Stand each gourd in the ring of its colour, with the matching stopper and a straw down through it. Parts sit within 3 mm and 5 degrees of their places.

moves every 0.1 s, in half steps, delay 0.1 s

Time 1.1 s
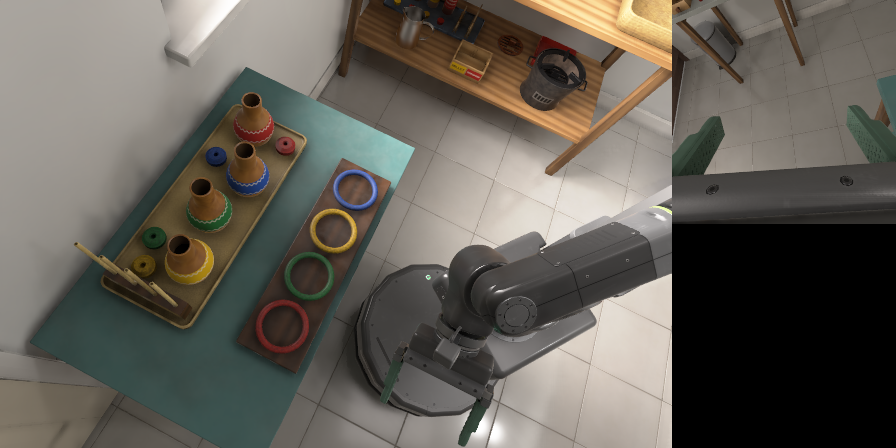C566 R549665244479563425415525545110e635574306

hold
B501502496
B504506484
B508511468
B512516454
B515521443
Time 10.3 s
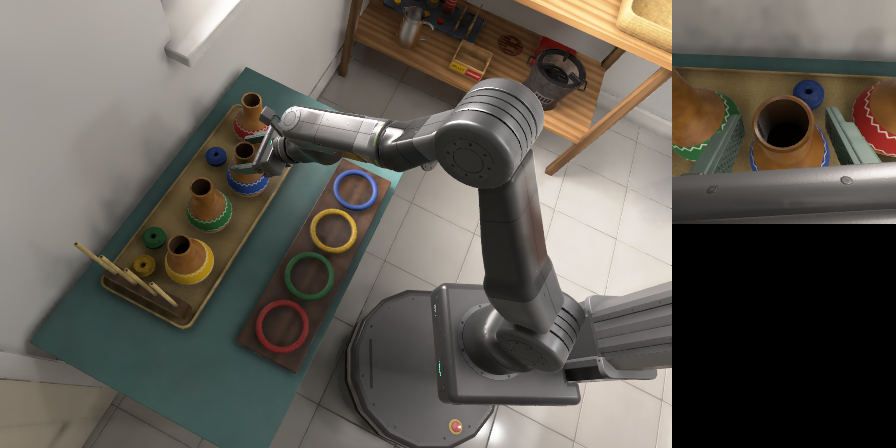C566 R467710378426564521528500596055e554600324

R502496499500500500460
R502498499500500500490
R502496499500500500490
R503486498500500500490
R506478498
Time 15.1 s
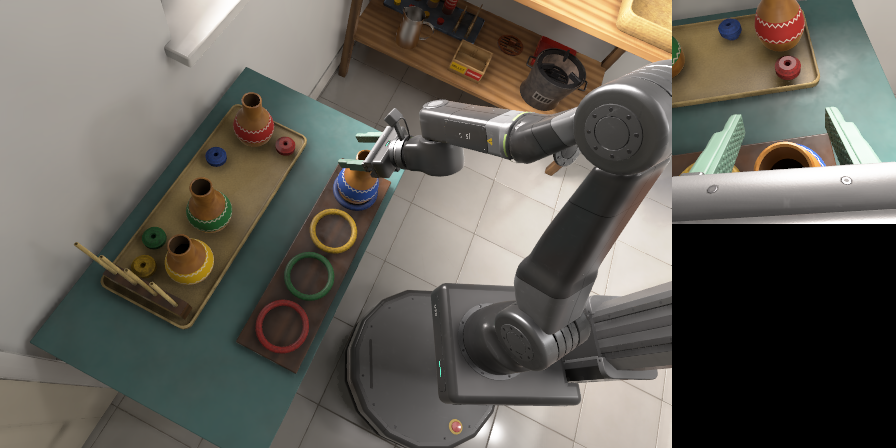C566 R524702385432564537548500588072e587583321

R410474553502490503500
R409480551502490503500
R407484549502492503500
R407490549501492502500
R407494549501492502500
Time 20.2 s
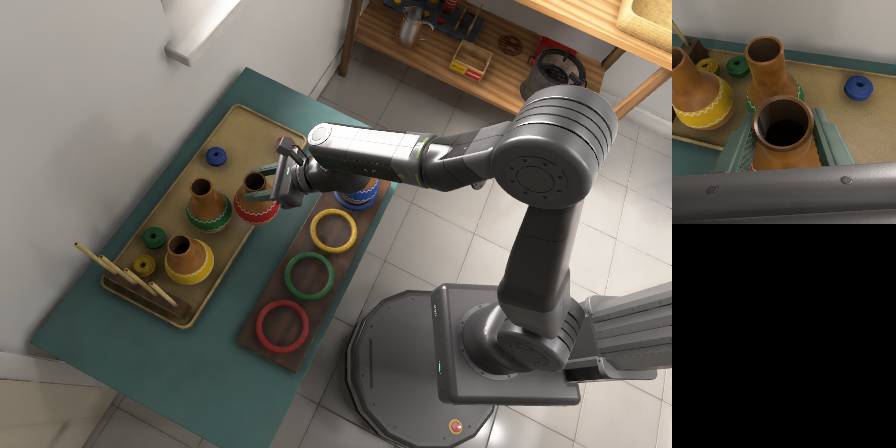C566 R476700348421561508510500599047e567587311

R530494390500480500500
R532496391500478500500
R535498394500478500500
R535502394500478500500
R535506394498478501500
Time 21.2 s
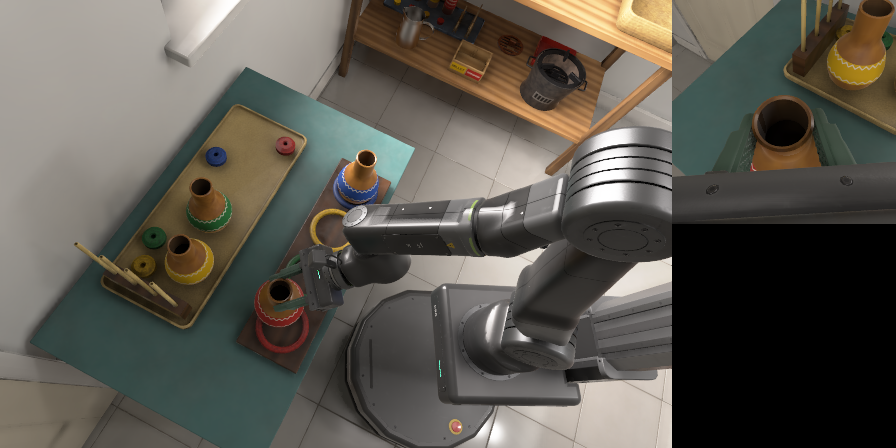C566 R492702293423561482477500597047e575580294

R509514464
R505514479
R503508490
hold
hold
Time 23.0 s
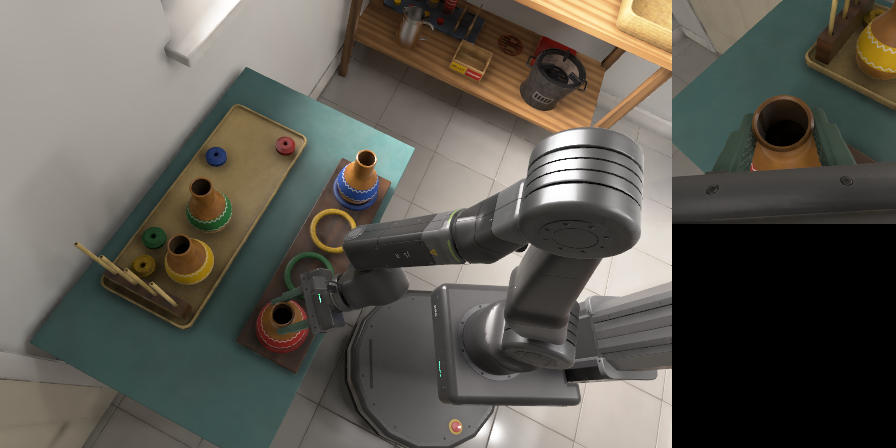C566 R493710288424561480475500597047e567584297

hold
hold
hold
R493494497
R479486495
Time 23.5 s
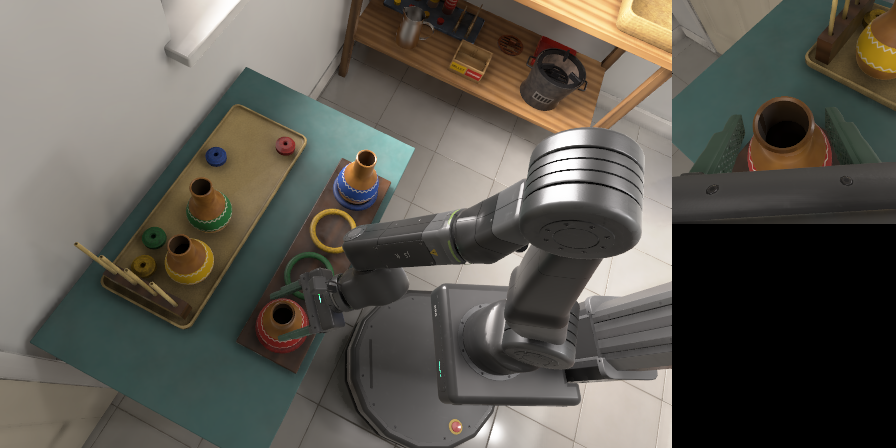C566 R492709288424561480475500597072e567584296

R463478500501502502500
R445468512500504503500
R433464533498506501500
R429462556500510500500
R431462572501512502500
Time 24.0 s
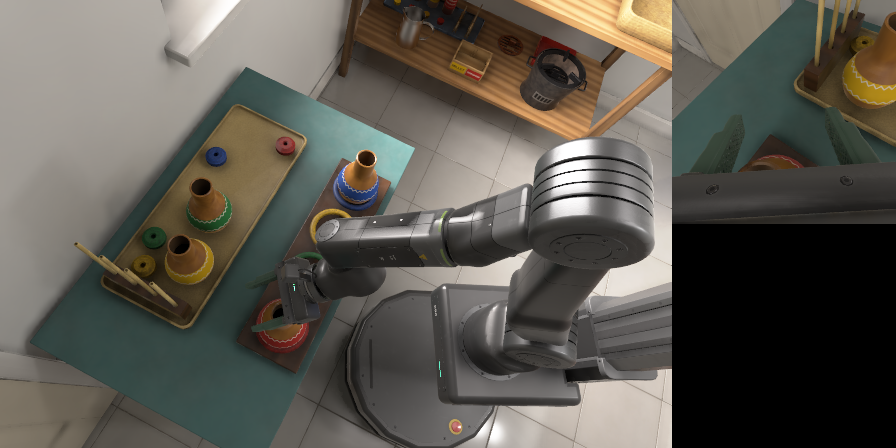C566 R477701294422561483479500598072e567583294

R433466578501512502500
R434472579500510500500
R431476579500510500500
R434488572500510500500
R439500559502508499500
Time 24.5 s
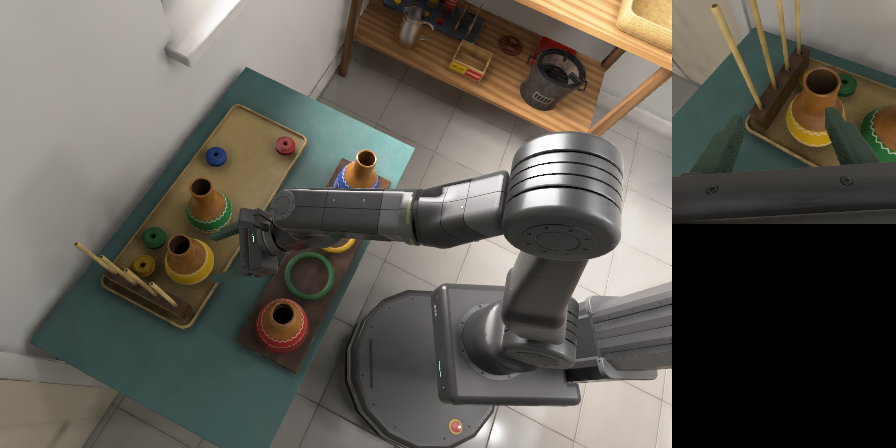C566 R456695317421561491489501599072e561587298

R452508539502506499500
R468512521
R483512507501502502500
R494504502501502502500
hold
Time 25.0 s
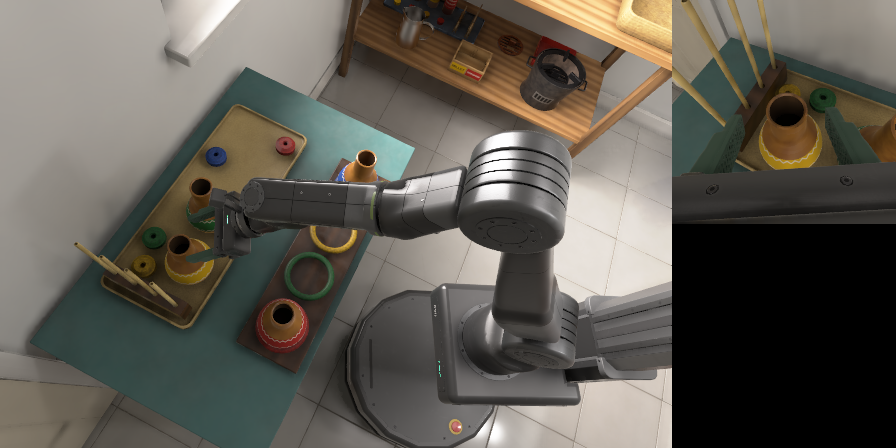C566 R449697321421561493491500600072e554591300

hold
hold
R494512499
R487526499
R477538499
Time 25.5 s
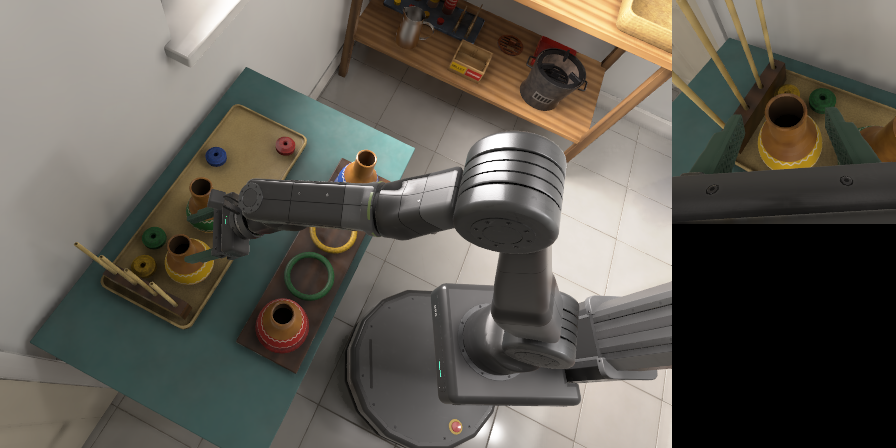C566 R448700321421561493491500600072e552593301

R473542497
R472540495
R478534496
R483524497
R490514497
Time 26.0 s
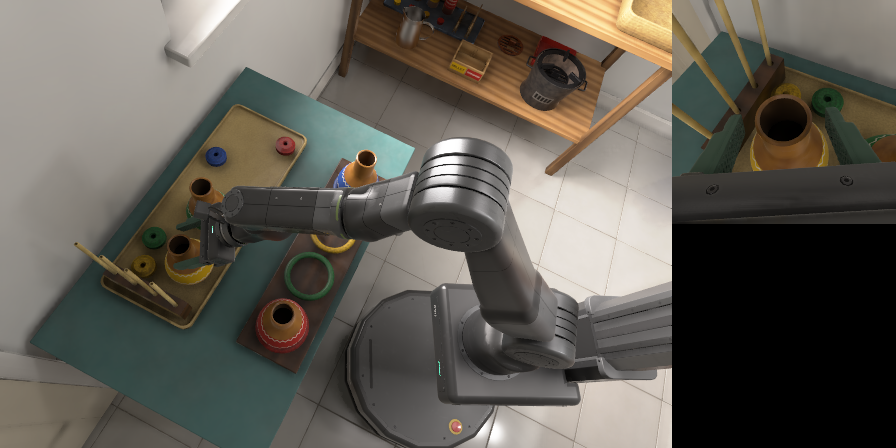C566 R441710321421561493491500600072e542601303

R496506498
hold
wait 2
R502498499500500500460
R502498499500500500460
R503498498500500500460
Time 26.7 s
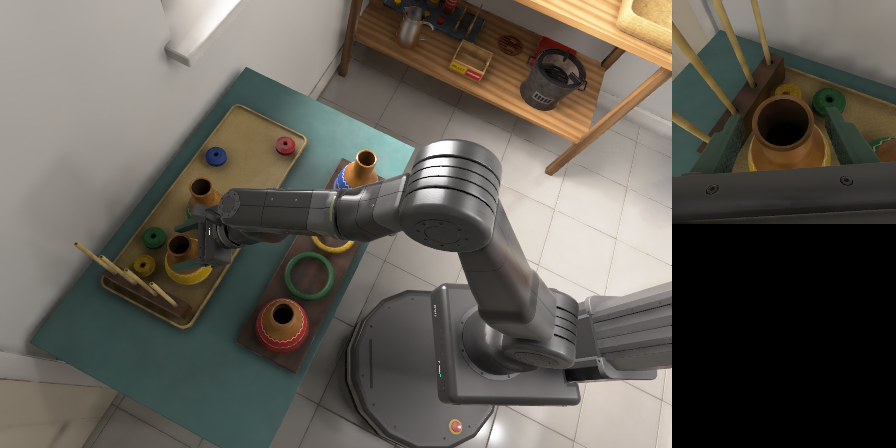C566 R440711321421561493491500600072e541602303

hold
R502498499500500500460
R502498499500500500490
R502492499500500500490
R502482499500500500490
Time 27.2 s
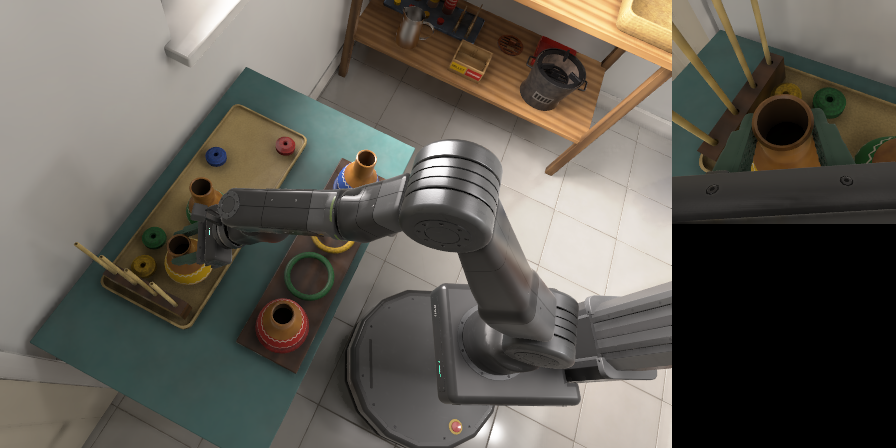C566 R440711321421561493491500600046e542601303

R513476501
R532476504
R555474512501502502500
R580472519500504500500
R596472524500506500500
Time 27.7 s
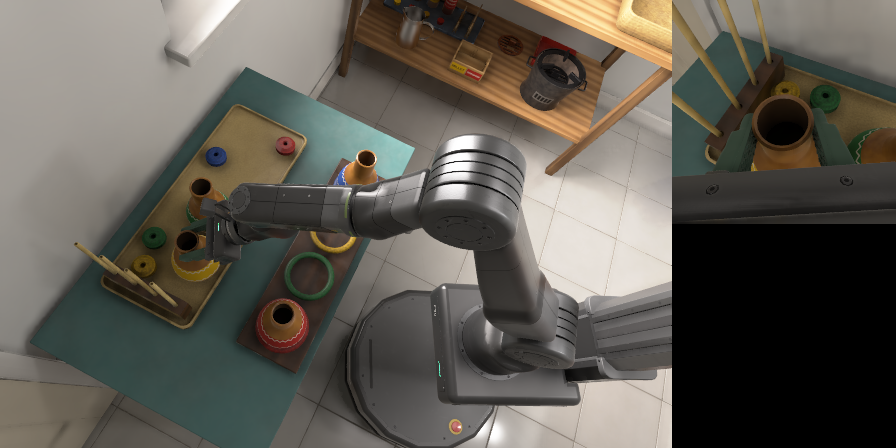C566 R451705323421561495493500600046e551594303

R603472527500506500500
R603476527500506500500
R603478530500508500500
R602482535500510500500
R601484541500512500500
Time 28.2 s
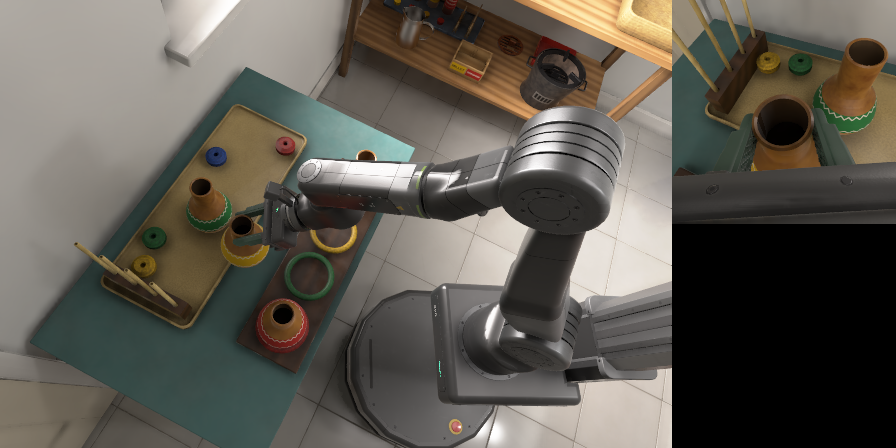C566 R479698332420560501500500600046e570584305

R600492547500516500500
R598502550500520500500
R597510549500522500500
R599514542500522500500
R595514530500518500500
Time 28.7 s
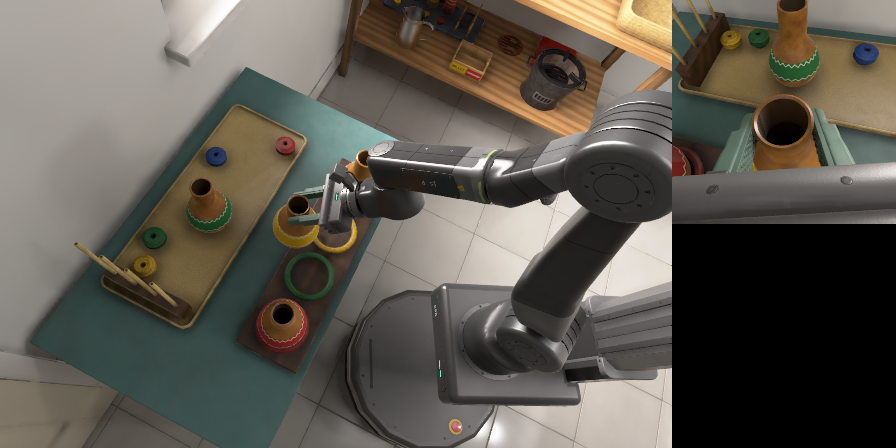C566 R503699344421560513517500599046e584580308

R584512521500512500500
R563512512499508498500
R540514504
R520510500502502499500
R507504500
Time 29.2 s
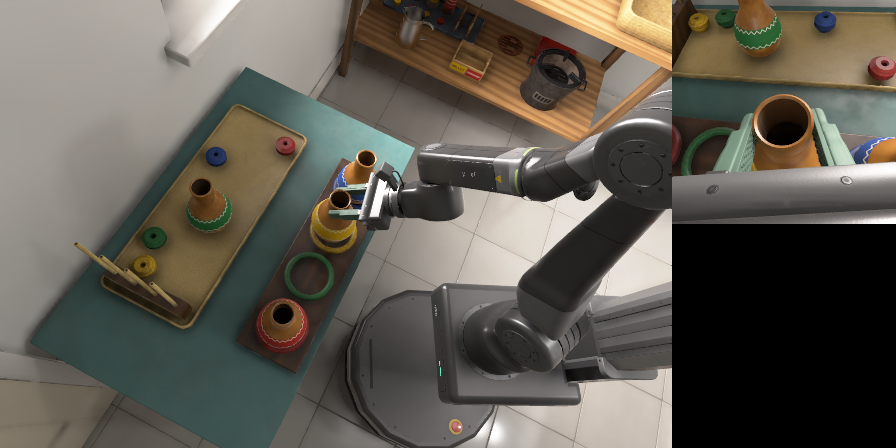C566 R521703348423561520526500597046e590579311

hold
hold
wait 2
R499502498
hold
hold
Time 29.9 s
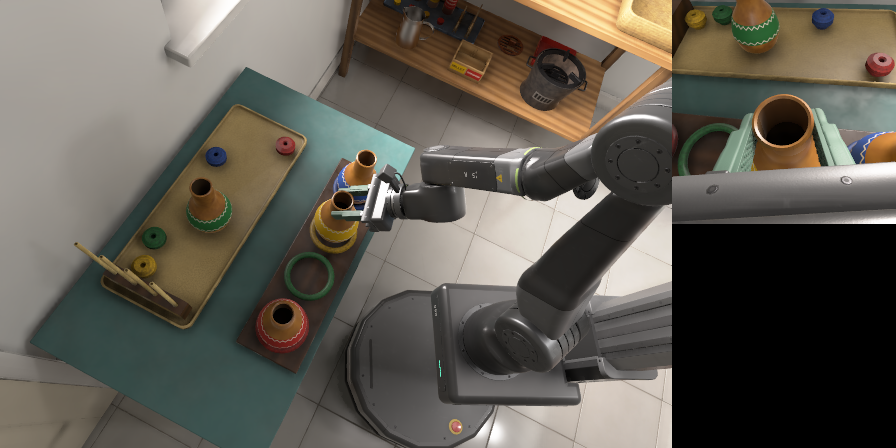C566 R521703348423561520526500597046e589579311

hold
R502508499
R503516498
R502520499
R502518499
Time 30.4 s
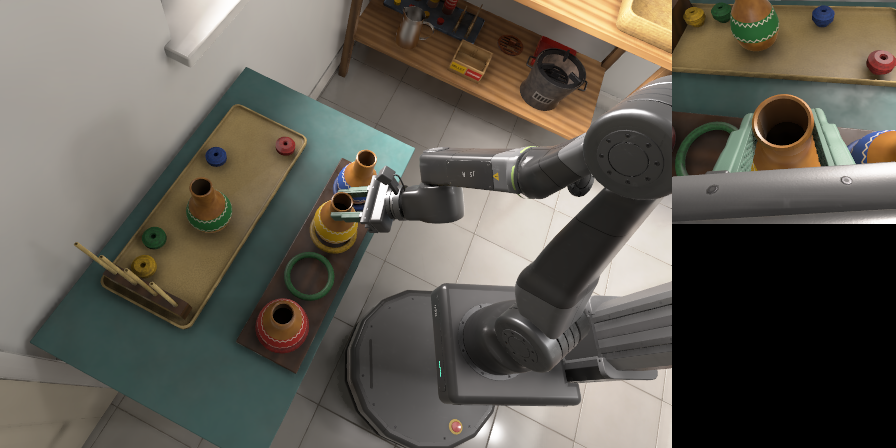C566 R521706348423561520525500597046e587581315

R502512499
R500508497
hold
R500500497
hold
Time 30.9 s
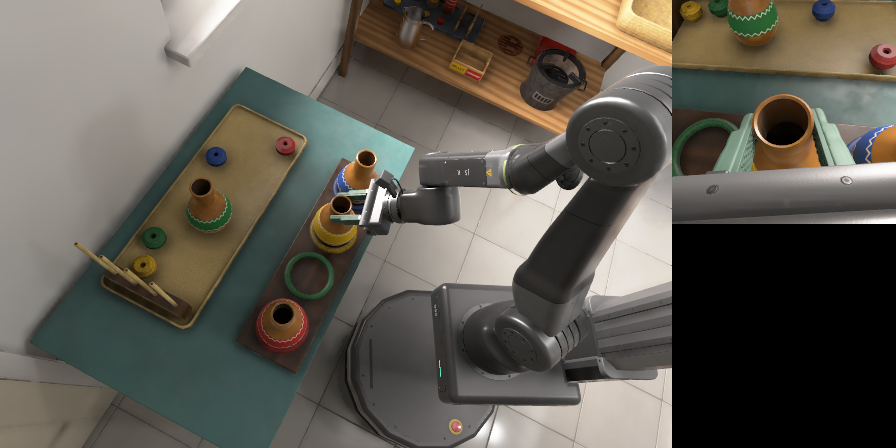C566 R521708348423561521526500597046e586582318

hold
R500500497500500500526
hold
hold
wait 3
R493494500
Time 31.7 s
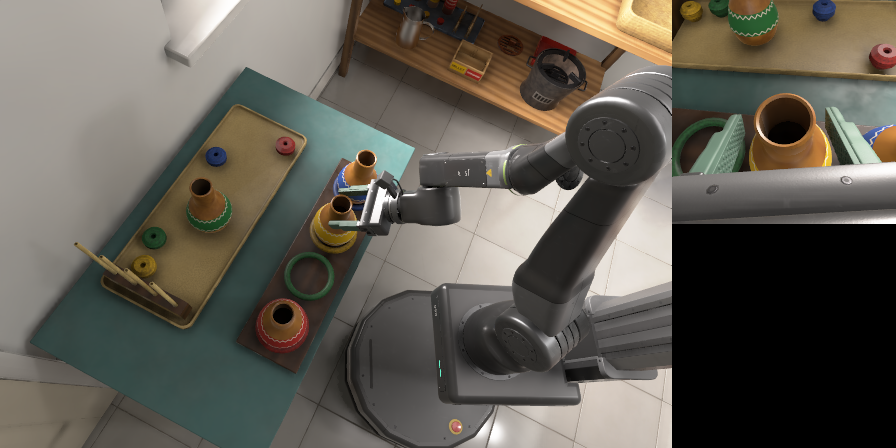C566 R521709348423561520526500597072e586582318

R476486505
R456478507500496500500
R435470509500492500500
R420466508500490500500
R411468507500486500500
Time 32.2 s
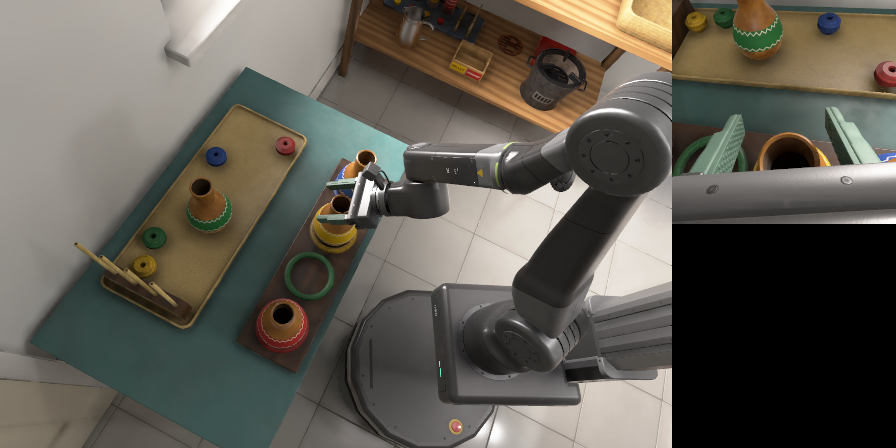C566 R510703350422561517522500598072e583581312

R407472505500486500500
R406474503500488500500
R406474503500488500500
R406478503500490500500
R407482500501492502500
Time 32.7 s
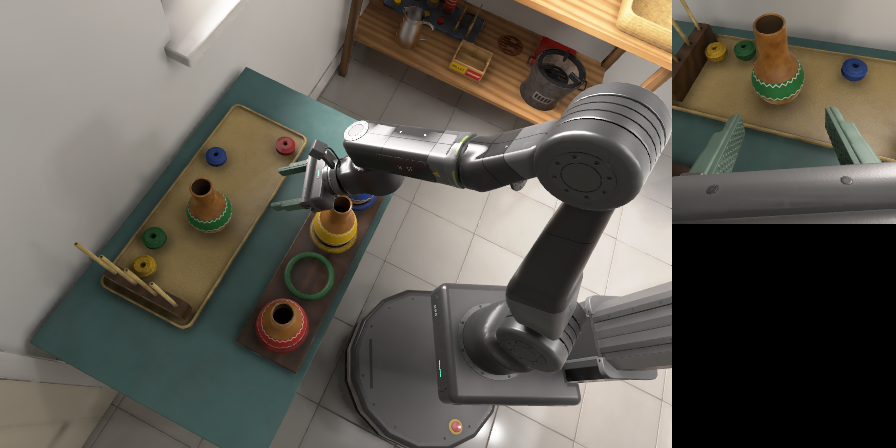C566 R481696352421561506508500600072e572585311

R408484499501494502500
R416488499500494500500
R427492498500496500500
R447498498501496502500
R466502497
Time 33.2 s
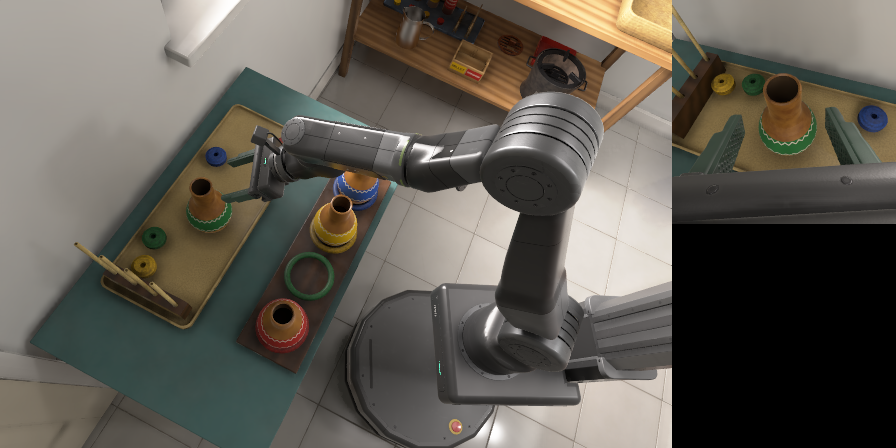C566 R461694352421561503503500600072e560591311

R483502500
R494502499
hold
hold
hold
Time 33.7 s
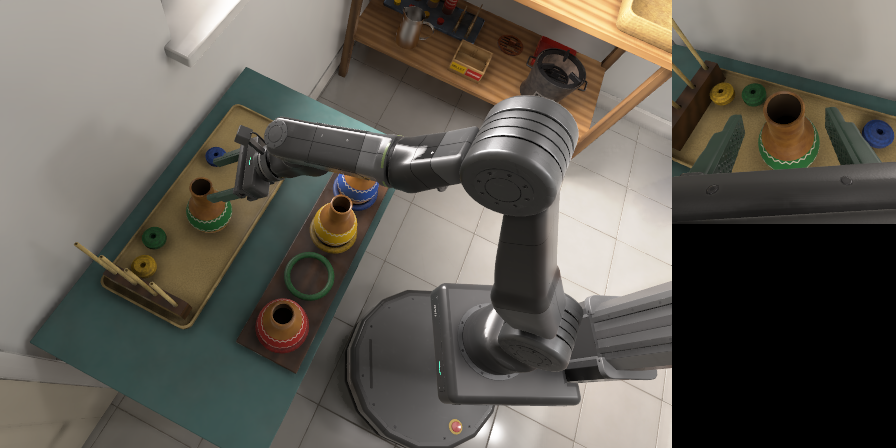C566 R457695353421561502503500600072e558592312

hold
R503496498
hold
R503496498
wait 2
R493510497
R484522499
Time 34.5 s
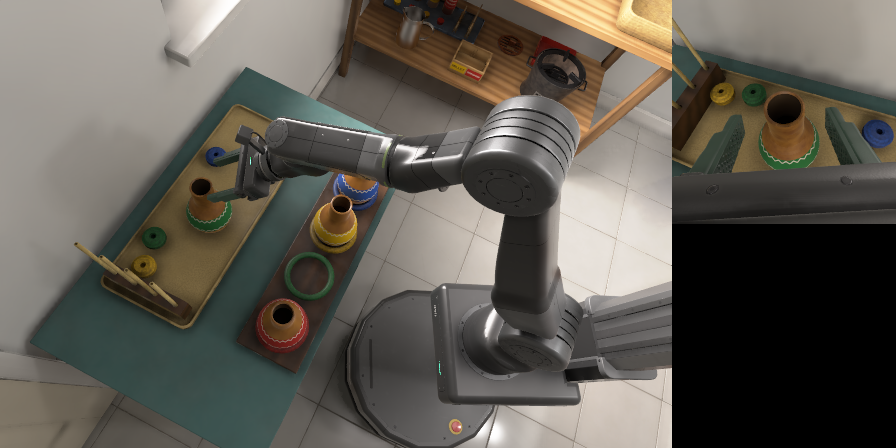C566 R457695352421561502503500600072e557593312

R474536499
R470542499
R472540498
R476534497
R484524499500500500500
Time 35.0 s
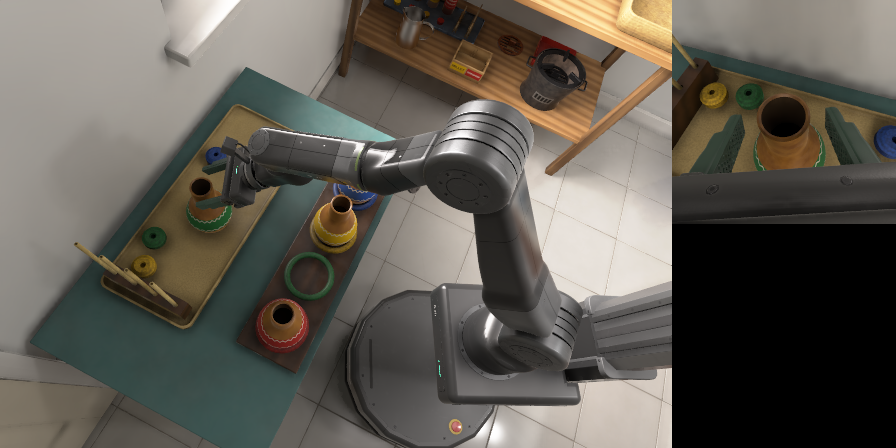C566 R449706353421561502503500600072e548600315

R490516500
R496506498
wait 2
R502496499
hold
R502498499500500500460
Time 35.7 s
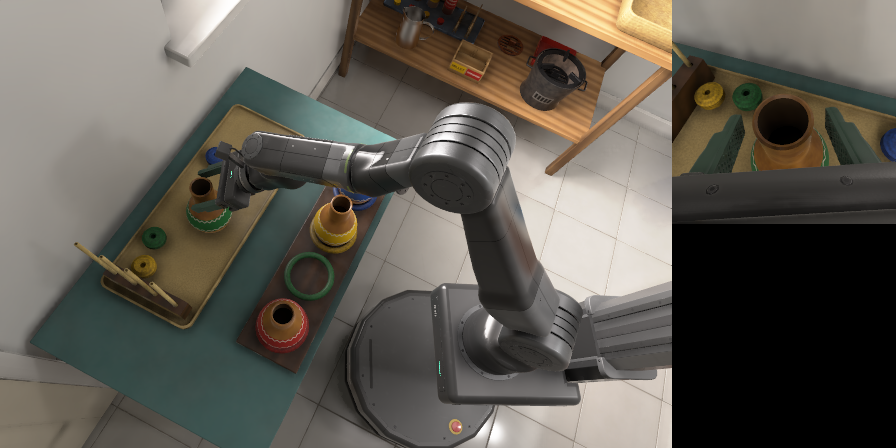C566 R447708353421561502503500600072e546602316

R502498499500500500460
R502498499500500500460
hold
R502498496500500500460
R502498496500500500490
R503496498500500500490
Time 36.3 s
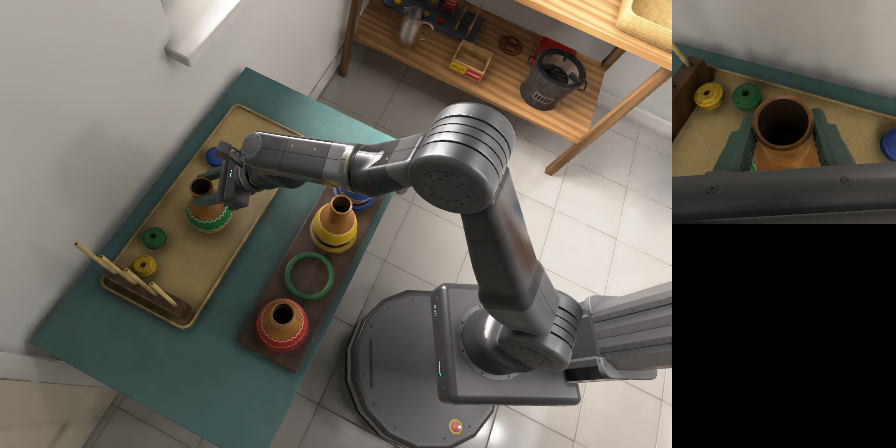C566 R447708353421561502503500600046e546602316

R502488499500500500490
R505478497
R521474488
R538472478
R560470467500502500500
